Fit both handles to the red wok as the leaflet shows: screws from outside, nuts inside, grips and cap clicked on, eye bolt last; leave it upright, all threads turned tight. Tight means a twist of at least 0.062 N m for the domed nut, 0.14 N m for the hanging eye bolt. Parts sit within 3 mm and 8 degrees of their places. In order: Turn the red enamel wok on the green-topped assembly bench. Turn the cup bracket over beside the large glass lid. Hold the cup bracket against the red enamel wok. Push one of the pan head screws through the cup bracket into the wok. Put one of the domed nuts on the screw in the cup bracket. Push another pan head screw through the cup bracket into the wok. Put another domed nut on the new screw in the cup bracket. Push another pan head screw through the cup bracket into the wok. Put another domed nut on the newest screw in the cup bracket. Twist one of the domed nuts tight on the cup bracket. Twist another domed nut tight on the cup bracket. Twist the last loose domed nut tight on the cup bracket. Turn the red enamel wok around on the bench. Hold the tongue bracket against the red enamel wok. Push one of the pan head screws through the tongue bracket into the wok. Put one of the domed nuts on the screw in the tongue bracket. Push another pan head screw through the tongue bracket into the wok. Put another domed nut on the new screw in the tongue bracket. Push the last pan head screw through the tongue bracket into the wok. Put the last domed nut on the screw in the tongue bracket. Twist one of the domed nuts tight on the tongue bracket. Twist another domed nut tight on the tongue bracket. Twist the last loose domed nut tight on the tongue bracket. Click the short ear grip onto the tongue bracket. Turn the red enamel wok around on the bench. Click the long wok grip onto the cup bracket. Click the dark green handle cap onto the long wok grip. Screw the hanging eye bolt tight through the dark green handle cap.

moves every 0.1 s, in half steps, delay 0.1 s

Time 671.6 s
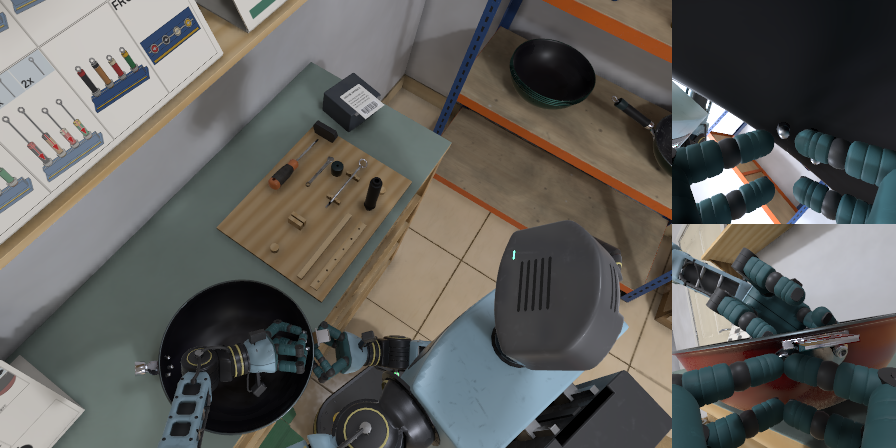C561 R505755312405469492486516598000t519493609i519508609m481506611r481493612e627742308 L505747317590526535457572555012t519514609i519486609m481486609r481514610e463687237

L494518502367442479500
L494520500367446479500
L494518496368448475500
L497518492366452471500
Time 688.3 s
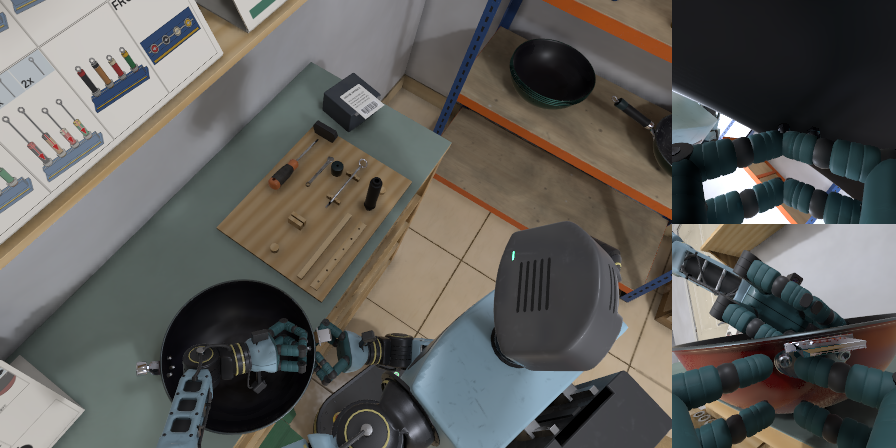C561 R505755312404473491487514598012t519486609i519514609m481514609r481486609e629742308 L507747316592523531461560570000t519504607i519494608m481495608r481505608e462687239

R502500500
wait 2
R504500500t500502500i500498500m500498500r500503500
R504500502t500505500i500495500m500495500r500505500
Rr500505500
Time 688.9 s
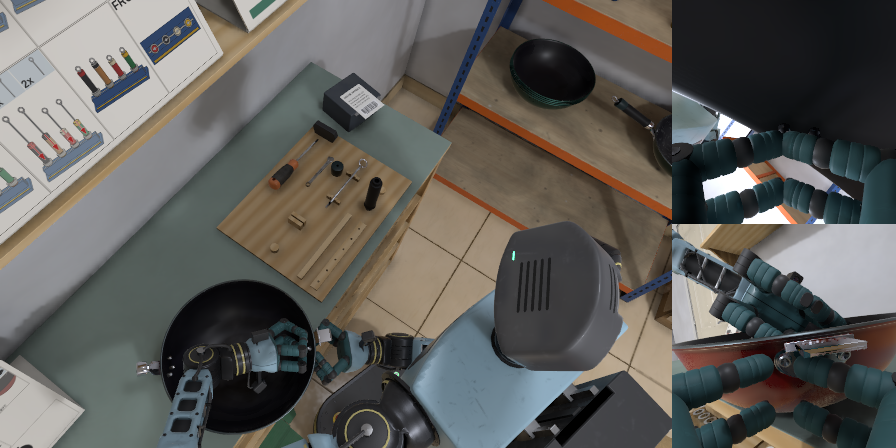C561 R505755312404474491487513598011t519486609i519514609m481514609r481486609e629742308 L507747316592523531461560570000t519504607i519494608m481495608r481505608e462687239

Rt500505500i500495500m500495500r500505500
R504498500t500505500i500495500m500495500r500505500
Rt500501500i500495500m500495500r500505500
Rt500502498i500497498m500496497r500504497
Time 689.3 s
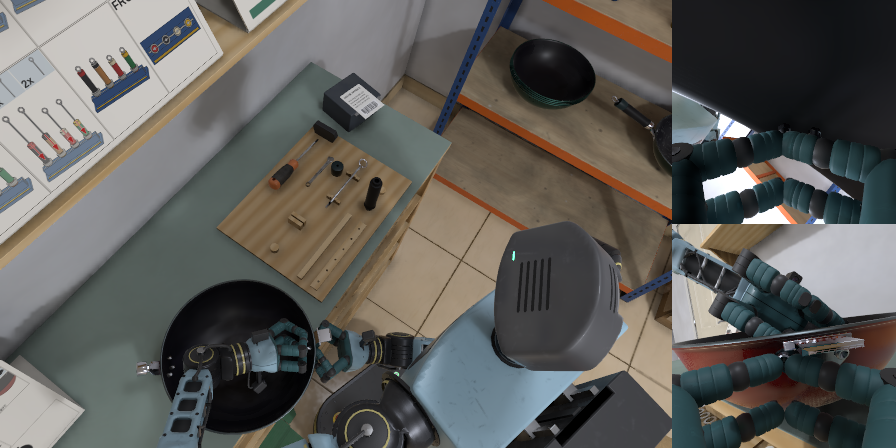C561 R505755312404474491487513598000t519493609i519508609m481508609r481493609e629742309 L507747316592523531461560570000t519504607i519494608m481495608r481505608e462687239

Ri500497497
Rt500505497i500495496m500495496r500505496
Ri500494496m500495496r500505496
Rm500494496r500506496
Rt500505497i500493495
Ri500492494m500493495r500507495
hold
R502498498494498500500t500506496i500491494m500492495
R502498496482494499500i500490493m500492494r500508494
R502498494470488498500e504506522
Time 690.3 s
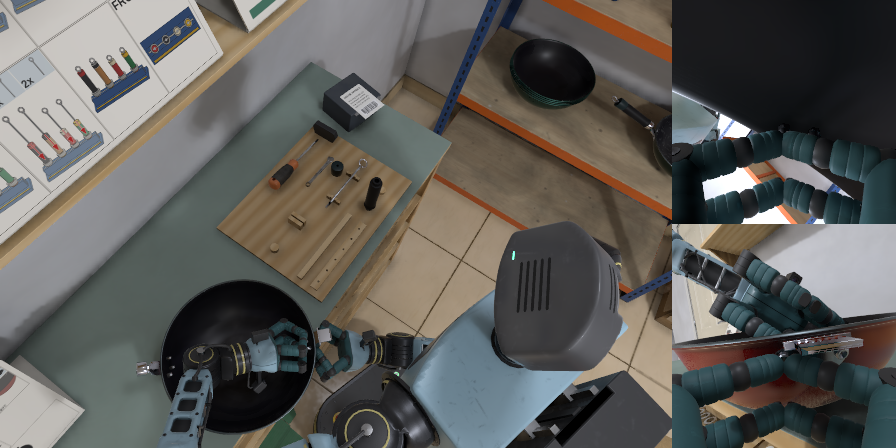C561 R505755312404474491487513598000t519493609i519508609m481506608r481495608e630742308 L507747316592523531461560570000t519504607i519494608m481495608r481505608e462687239

R502496494464484497500t500507495i500489492m500491493r500509493
R502496494466486497500
Rt500508494i500488490m500490492r500510492
hold
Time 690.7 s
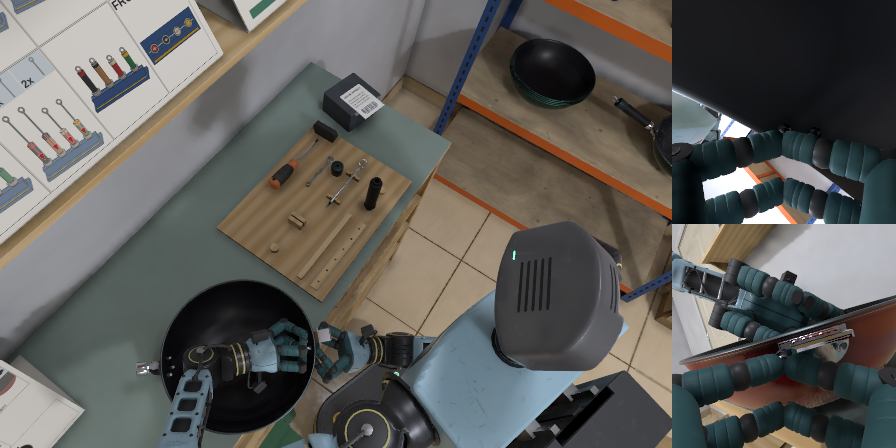C561 R506755311404473489481530593000t519493609i519508609m481505608r481495608e630743312 L507747316592523531461560570000t519504607i519494608m481495608r481505608e462687239

Ri500487489m500489491r500511491
Rt500509493i500486488r500512490
Rm500488490
R502500498498498500500
R502498498490496499500t500510492i500485487m500487489r500513489
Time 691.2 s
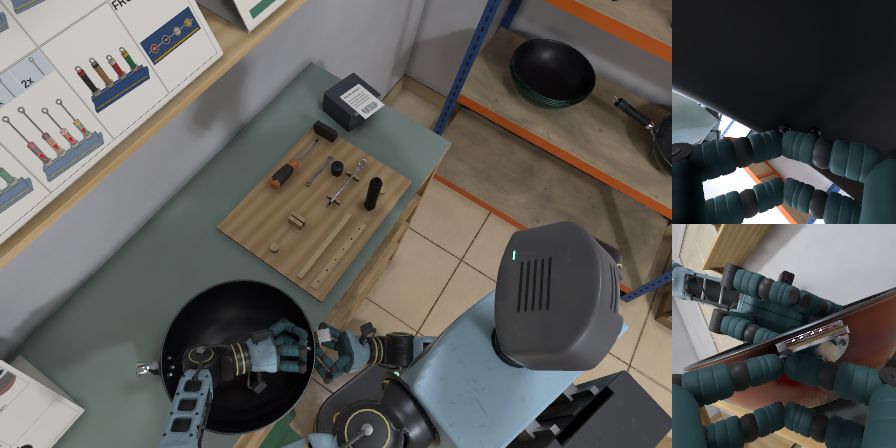C561 R506754311404473488479534592000t519493609i519508609m481505608r481495608e630744312 L507747316592523531461560570000t519504607i519494608m481495608r481505608e462687239

R502498496480492498500
R502498496482492499500i500484486m500487488r500514488
Rt500511491i500483485m500486487r500514487
hold
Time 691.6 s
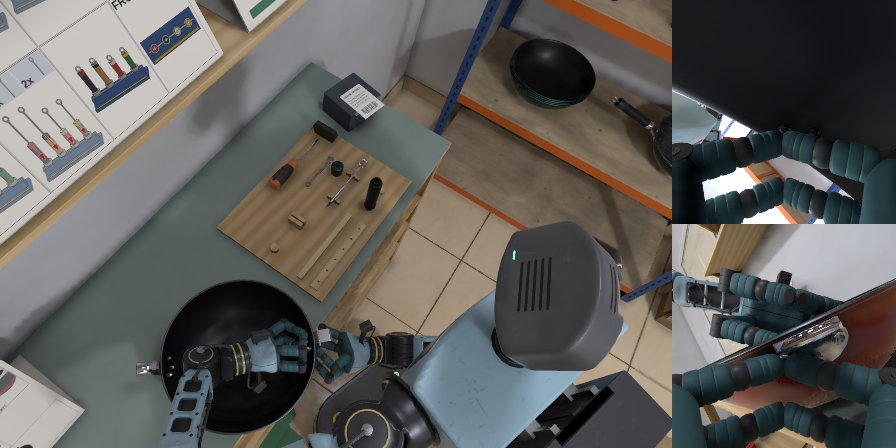C561 R506754311405473487476542588000t519493609i519508609m481505608r481495608e631744314 L507747316592523531461560570000t519504607i519494608m481495608r481505608e462687239

Rt500512490i500482484m500485486r500515486
hold
Ri500482482m500484485r500516484
R502498498494498500500
R502498498488496501500t500513489i500481481m500484484
R502498498486494501500t500513488i500480480m500483483r500517483
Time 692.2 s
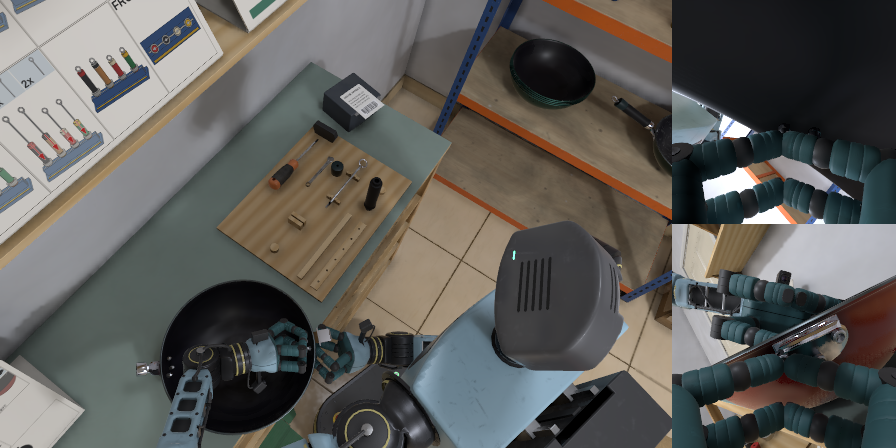C561 R506754311405473487476544586000t519493609i519508609m481505608r481495608e631744314 L507747316592523531461560570000t519504607i519494608m481495608r481505608e462687239

hold
R502498498494498500500t500514488i500480479m500483482r500518482
hold
Rt500514487i500479478m500482481r500518481
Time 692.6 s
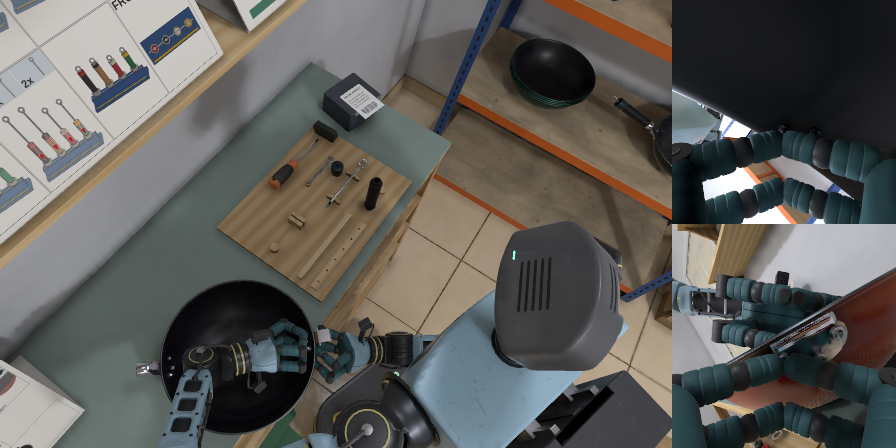C561 R506754310405472486474548583000t519493609i519508609m481505608r481495608e630744315 L507747316592523531461560570000t519504607i519494608m481495608r481505608e462687239

hold
Rt500515486i500478476m500481480r500519479
R502498500494498500500e496498494
R502498498490496499500e496498494
Rt500516485i500478475m500480479r500520478
Ri500477474m500480478r500520477
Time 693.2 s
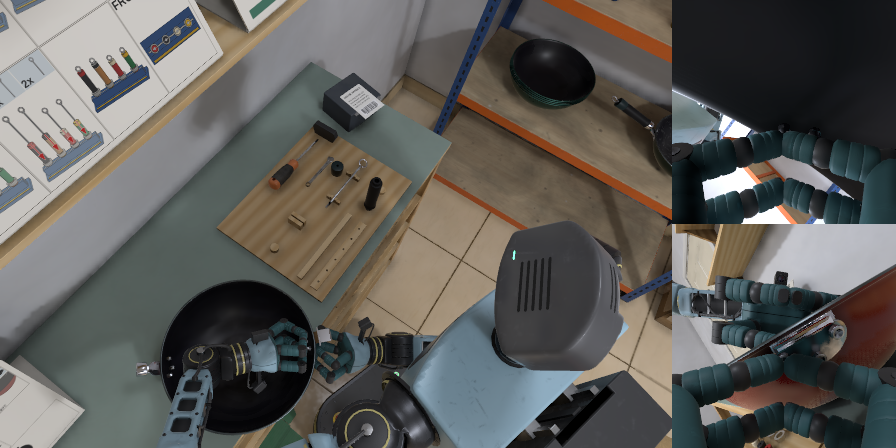C561 R506754310405472487473551582000t519493609i519508609m481505607r481496608e630744314 L507747316592523531461560570000t519504607i519494608m481495608r481505608e462687239

hold
Rt500517484i500477473m500480477r500521476
Rt500517483i500477472m500479476r500521475
hold
R502498500496498500500i500476471m500479475r500521474
R502498498490496499500t500517482i500476470m500479474r500522473
R502498498490496499500
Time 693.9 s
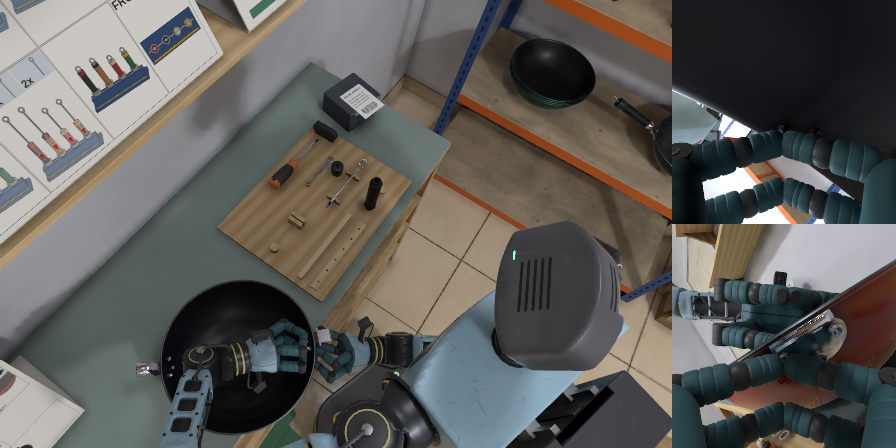C561 R506754310405472486473553580000t519493609i519508609m481505607r481496608e630744314 L507747316592523531461560570000t519504607i519494608m481495608r481505608e462687239

R502498498492496501500
hold
hold
hold
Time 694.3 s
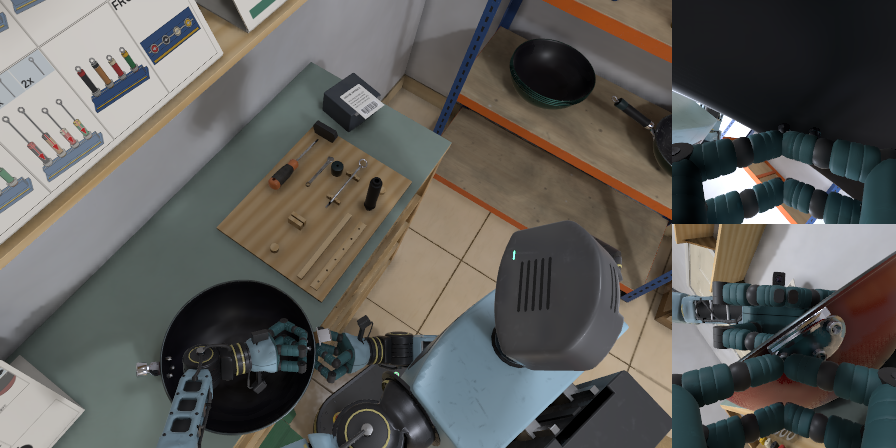C561 R506754310405471486471557577000t519493609i519508609m481505607r481496608e630744314 L507747316592523531461560570000t519504607i519494608m481495608r481505608e462687239

R502498498496498500500
R502498498494498500500
hold
R502498498496498500500
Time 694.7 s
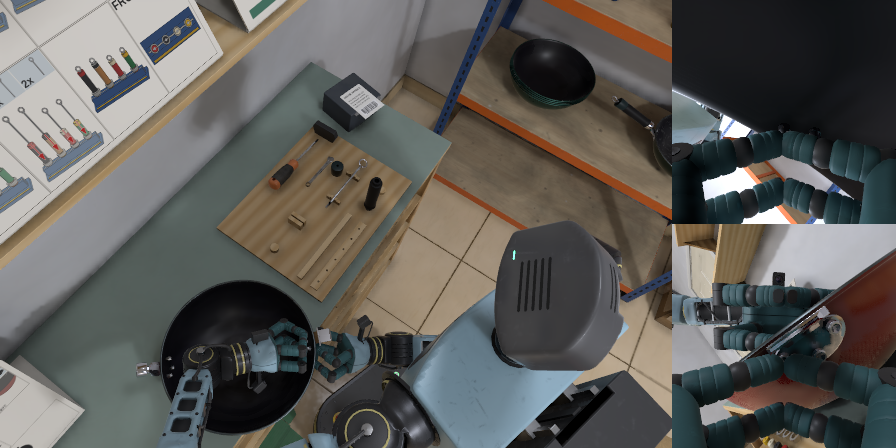C561 R506754310405471485471558576000t519493609i519508609m481505607r481496608e630744315 L507747316592523531461560570000t519504607i519494608m481495608r481505608e462687239

hold
hold
hold
Rt500514487i500479478m500482481r500518481
Rt500505496i500492493m500493494r500507494
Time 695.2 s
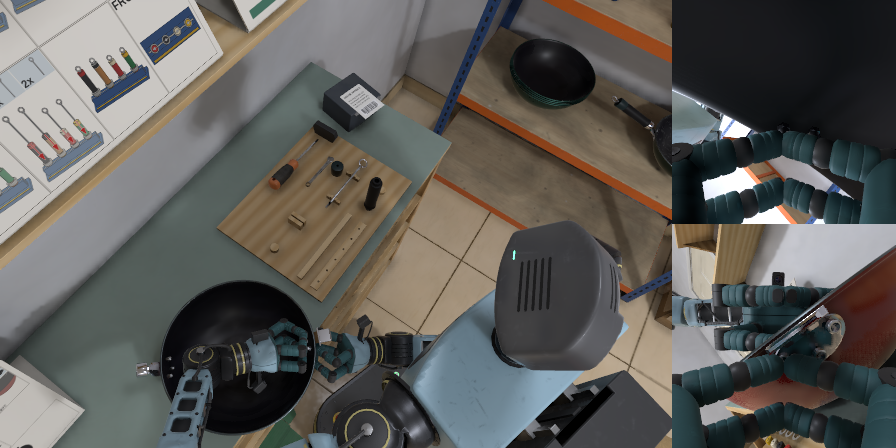C561 R506754310405471485470559575000t519493609i519508609m481505607r481496608e630744315 L507747316592523531461560570000t519504607i519494608m481495608r481505608e462687239

Rt500499500i500501500m500501500r500499500
Rt500496500i500503500m500503500r500497500
Rt500494500i500506500m500505500r500495500
Rt500494500i500508500m500506500r500493500
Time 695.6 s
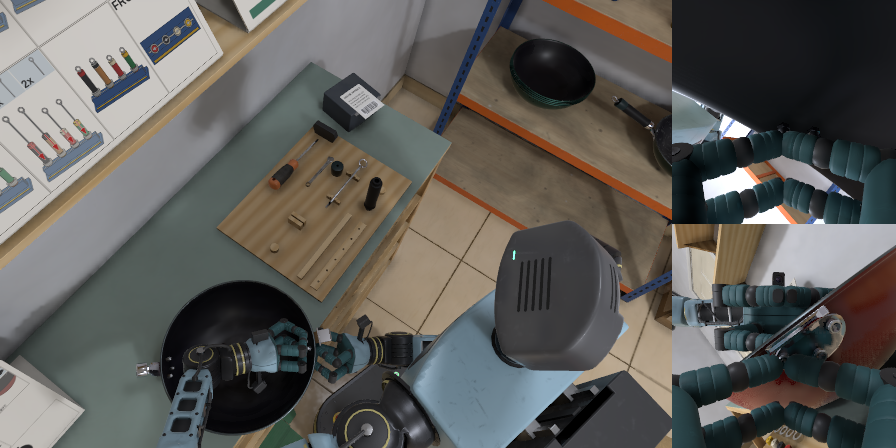C561 R506754310405471485470559575000t519492609i519508609m481507608r481493608e630744315 L507747316592523531461560570000t519504607i519494608m481495608r481505608e462687239

Ri500505500
Ri500502500m500504501
hold
hold
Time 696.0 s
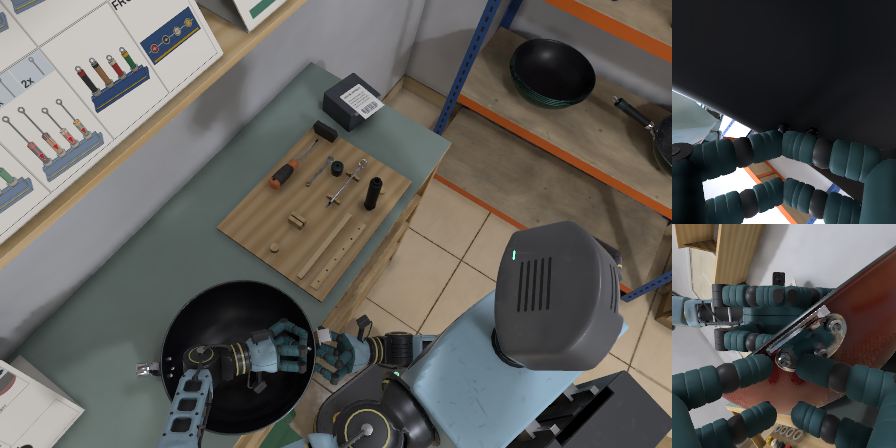C561 R506754310405471485470559575013t519486609i519515609m481513608r481487609e630744315 L507747316592523531461560570000t519504607i519494608m481495608r481505608e462687239

R502500500504502500500
R502502504520508502500
R500502506538516503500
R499502508552522502500
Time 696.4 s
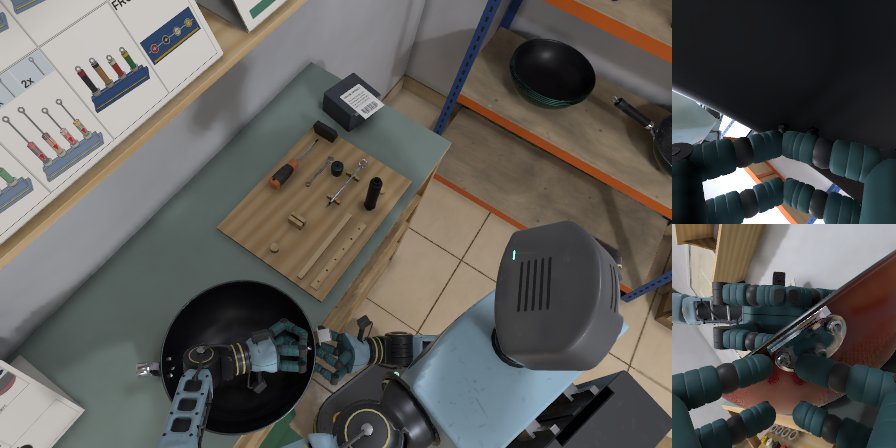C561 R506754310405471486472555578012t519486609i519514609m481513609r481487609e630744315 L507747316592523531461560570000t519504607i519494608m481495608r481505608e462687239

R499504508558524503500
R499502510562524503500
R501502510558524505500
R501500508544518504500
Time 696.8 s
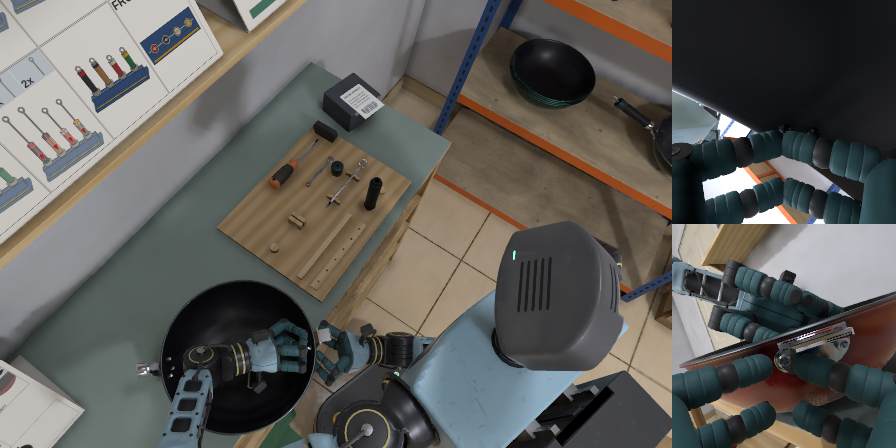C561 R505755311404474489481531593012t519486609i519514609m481513609r481487609e630743310 L507747316592523531461560570000t519504607i519494608m481495608r481505608e462687239

hold
R502500500
hold
Lt500495496i500510492m500509492r500491492
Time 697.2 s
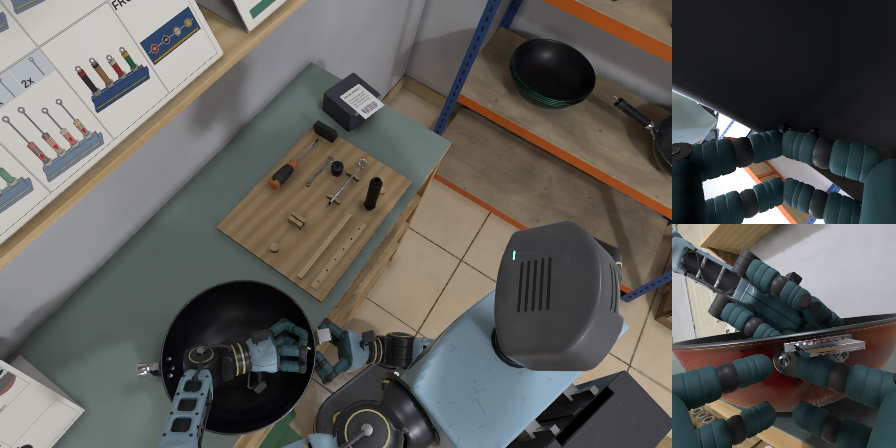C561 R505755312404474491488512598012t519486609i519514609m481513609r481487609e629741307 L507747316592523531461560570000t519504607i519494608m481495608r481505608e462687239

Lt500498498i500505496m500504496r500496496
Rt500505500i500495500m500495500r500504500 Lt500501500i500500499m500500499r500501499
R504498500 Lt500502500i500499499m500499499
R506498500m500495500r500504500 Lt500501500r500501499
Rt500505500i500495500m500495500r500504500
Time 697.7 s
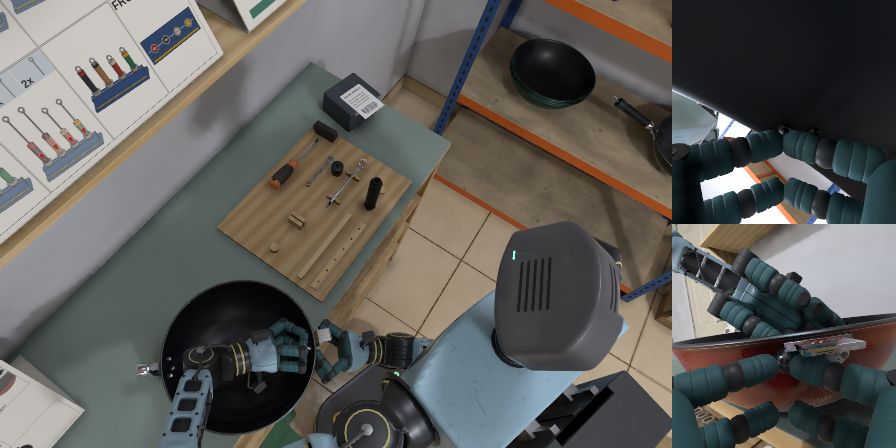C561 R505755312404474491488512599005t519490609i519511609m481510609r481489609e629741307 L507747316592523531461560570000t519506608i519493608m481493608r481507608e462687239

Rt500505500i500495500m500495500r500504500 Lt500498499i500503498m500503498r500497498
Rt500505500r500504500 Lt500495496i500509493m500509493r500492494
R502500500t500503498i500495497m500496497r500504497 Lt500492493i500513488m500513488r500487489
Rt500509490i500485485m500486486r500514487 Lt500495496i500508493m500508493r500492493
